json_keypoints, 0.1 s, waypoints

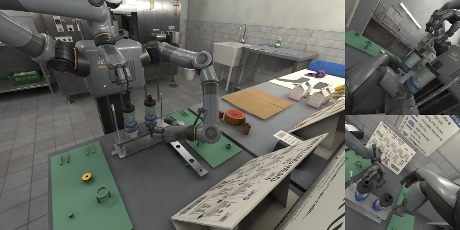R 354 -56 304, 1 0 -100, 100 0 1, 68, tips 16 4 123, 27 89 125, 6 89 124, -13 40 67. L 423 55 129, -98 -9 -20, -9 100 0, 61, tips 16 -8 124, 27 -85 125, 6 -86 124, -13 -40 67. Base. Camera 891 -209 527, -68 49 -55, 56 83 4
{"right": {"points": [352.7, -56.6, 423.8, 310.2, -56.4, 303.3, 398.1, -56.5, 304.4], "thumb": [16.4, 4.3, 123.3], "index": [27.4, 88.7, 124.6], "middle": [5.6, 88.8, 124.4], "ring": [-13.1, 40.4, 66.8]}, "left": {"points": [539.7, 64.9, 153.7, 419.0, 95.0, 129.4, 426.2, 14.3, 129.2], "thumb": [16.4, -7.9, 123.8], "index": [27.1, -85.2, 124.9], "middle": [5.6, -85.6, 124.3], "ring": [-13.1, -40.4, 66.8]}, "base": [0.0, 0.0, 0.000]}

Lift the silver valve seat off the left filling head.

{"right": {"points": [352.5, -57.1, 423.9, 310.1, -56.9, 303.4, 397.8, -57.0, 304.4], "thumb": [16.5, 5.1, 123.3], "index": [27.2, 88.0, 124.6], "middle": [5.6, 88.1, 124.4], "ring": [-13.3, 40.3, 66.9]}, "left": {"points": [531.8, 64.2, 153.1, 411.2, 93.9, 128.7, 418.4, 13.7, 128.5], "thumb": [16.4, -7.6, 123.7], "index": [27.2, -85.4, 124.9], "middle": [5.6, -85.7, 124.3], "ring": [-13.2, -39.8, 66.8]}, "base": [-0.1, 0.0, 0.000]}
